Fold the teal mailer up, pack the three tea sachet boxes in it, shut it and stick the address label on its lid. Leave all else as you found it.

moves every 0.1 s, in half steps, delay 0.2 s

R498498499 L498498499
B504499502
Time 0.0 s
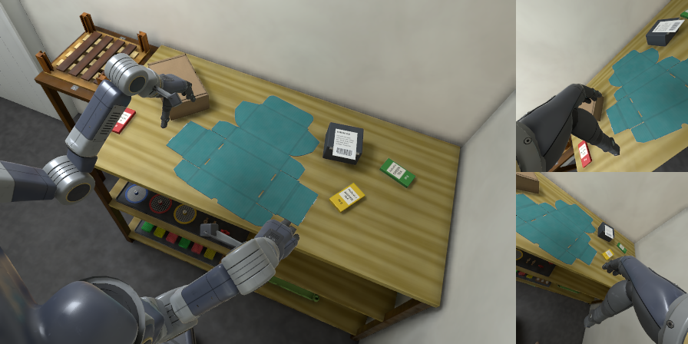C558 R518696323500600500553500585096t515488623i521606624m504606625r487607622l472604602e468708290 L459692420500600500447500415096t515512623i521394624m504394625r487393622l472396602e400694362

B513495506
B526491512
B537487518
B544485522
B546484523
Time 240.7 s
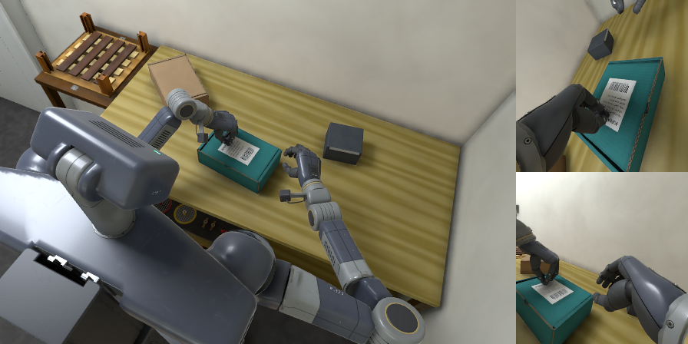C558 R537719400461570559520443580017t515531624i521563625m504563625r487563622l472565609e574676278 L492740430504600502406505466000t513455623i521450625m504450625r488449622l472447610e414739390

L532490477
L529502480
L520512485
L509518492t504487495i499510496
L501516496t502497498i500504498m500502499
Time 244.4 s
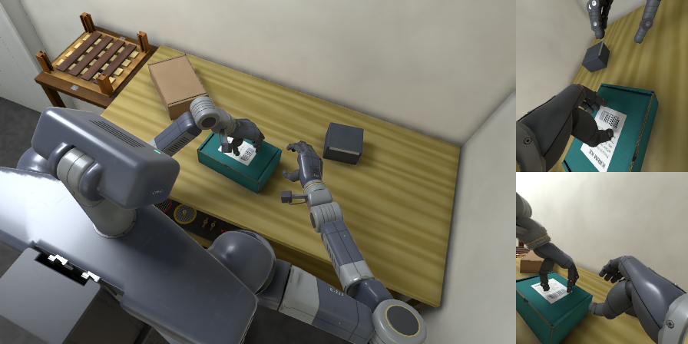C558 R538718398462571559519443580059t515510625i521584625m504584625r487585622l473584609e573672277 L508736421504600502406505466058t514490624i523417627m503417626r487419622l472416610e424734394

R501494490l500501500 L426448517501500496500
R501494490498500499500 L411464520504500493500t501499501i499500500
R503494490 L403478523503500490500
R505492488 L399484525503500490500
R503492490 L399484525503500490500
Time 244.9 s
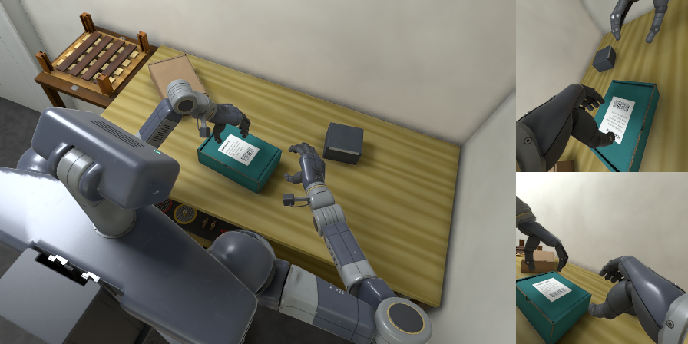C558 R539716396462572559518444581060t515509624i521584625m504584625r487585622l473587609e571664276 L490723425509599504406510466061t514491624i521415626m504415626r488416622l473413609e415735395

R503494490500500497500 L399486525503500490500
R503494490 L399486525503500490500
R502494488 L399484525503500490500
R502494488e494488495 L408486523504500493500
R502494491e496496492 L428490518502500494500
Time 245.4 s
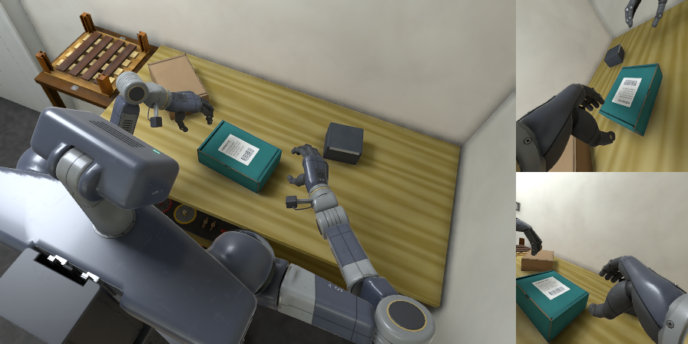C558 R541715393463572558518444581060t515509624i521584625m504584625r487585622l473587609e570658275 L463719432520598507408521467060t515491625i521415626m504415626r488416622l473413609e404740390

Re499500494 L451494512501500496500
R500498497 L476496504
hold
hold
hold
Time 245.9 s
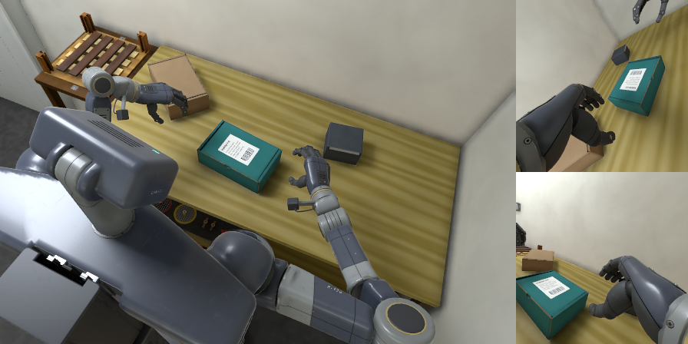C558 R541714391463572558518444581060t515509624i521584625m504584625r487585622l473587609e569657273 L449717436524597509409526467060t515491625i521415626m504415626r488416622l473413609e400740389

hold
hold
R497498497
hold
hold
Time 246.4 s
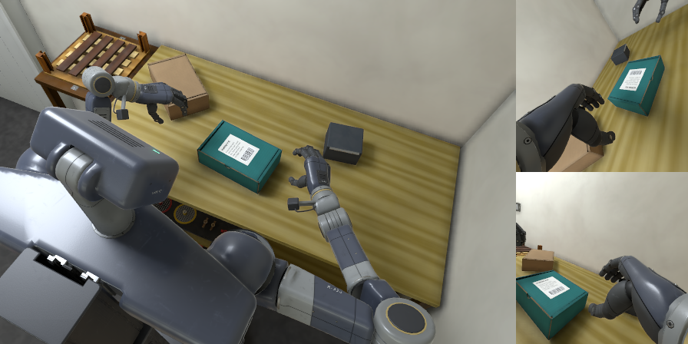C558 R541714391463572558518444581060t515509624i521584625m504584625r487585622l473587609e569657273 L449717436524597509409526467060t515491625i521415626m504415626r488416622l473413609e400740389

hold
hold
hold
hold
hold
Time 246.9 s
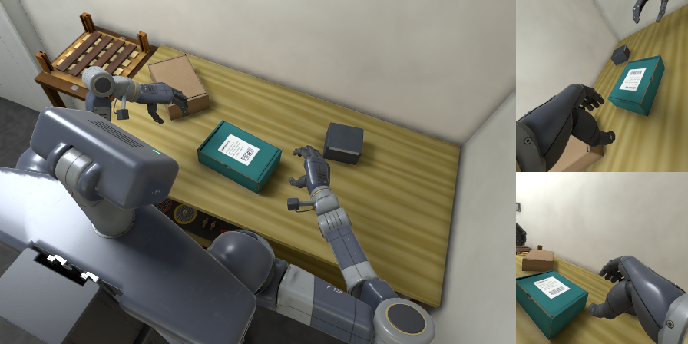C558 R541714391463572558518444581060t515509624i521584625m504584625r487585622l473587609e569657273 L449717436524597509409526467060t515491625i521415626m504415626r488416622l473413609e400739389

done
